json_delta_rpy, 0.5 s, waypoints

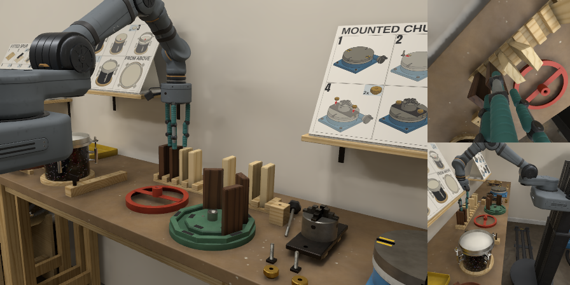R 641 103 142, -1 0 -100, 0 -100 0, 42. Base. Camera -251 -704 414, 79 58 -22, 59 -81 1

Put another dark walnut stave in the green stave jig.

{"arm": {"position": {"x": 0.1, "y": 0.5, "z": -25.7}, "rotation": {"roll": 0.1, "pitch": -0.5, "yaw": 0.0}, "grip": 0.14}}
